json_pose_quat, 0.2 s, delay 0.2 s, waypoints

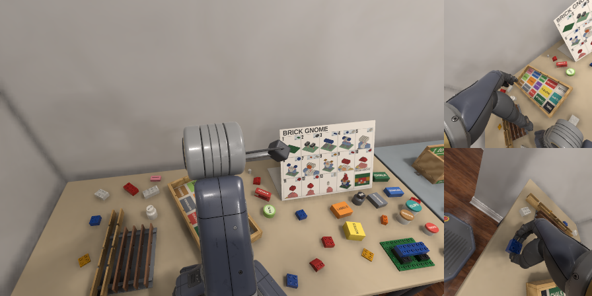R 307 37 49, 1 0 -100, -1 100 0, 27, tips 15 24 124, 23 66 125, 6 66 125, -10 41 57, -22 41 52. L 426 -48 381, 0 0 -100, -100 0 0, 96, tips 15 12 123, 21 -106 124, 4 -106 125, -13 -107 122, -28 -104 102. Base. Camera 116 -14 761, 75 -12 -65, -15 -99 0
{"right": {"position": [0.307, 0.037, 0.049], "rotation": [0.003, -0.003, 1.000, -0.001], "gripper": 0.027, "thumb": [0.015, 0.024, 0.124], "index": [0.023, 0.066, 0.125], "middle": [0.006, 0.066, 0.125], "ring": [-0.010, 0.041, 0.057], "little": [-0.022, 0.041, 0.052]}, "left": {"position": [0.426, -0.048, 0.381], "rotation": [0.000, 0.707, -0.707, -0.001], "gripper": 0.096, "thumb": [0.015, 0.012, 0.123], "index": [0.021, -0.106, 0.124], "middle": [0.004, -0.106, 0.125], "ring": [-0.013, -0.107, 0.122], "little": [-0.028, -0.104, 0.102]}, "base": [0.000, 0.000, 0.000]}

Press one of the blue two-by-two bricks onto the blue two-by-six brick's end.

{"right": {"position": [0.309, 0.015, 0.080], "rotation": [0.000, -0.013, 1.000, 0.002], "gripper": 0.012, "thumb": [0.016, 0.041, 0.120], "index": [0.022, 0.058, 0.123], "middle": [0.006, 0.057, 0.122], "little": [-0.021, 0.041, 0.052]}, "left": {"position": [0.426, -0.049, 0.381]}}
